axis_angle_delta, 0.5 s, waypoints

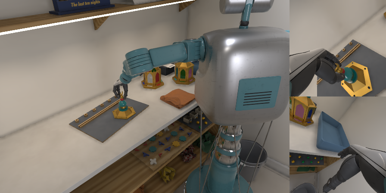R 398 -253 142, 0 0 -100, 100 0 0, 96, tips 15 -12 123, 21 106 124, 4 106 125. L 206 596 128, -1 -1 -100, -66 -75 1, 24, tips 15 -27 124, 21 -66 125, 4 -66 125. Base. Camera -878 512 733, 87 -4 -50, -8 -100 -6

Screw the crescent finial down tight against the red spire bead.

right position: 0.1 0.0 -0.1; rotation: -0.84 0.49 0.24 0.1
left position: 0.1 0.3 0.1; rotation: 0.01 0.00 1.00 58.3; gripper: 2.4; thumb: 0.0 0.0 0.0; index: 0.0 0.0 0.0; middle: 0.0 0.0 0.0
base: 0.0 0.0 0.0
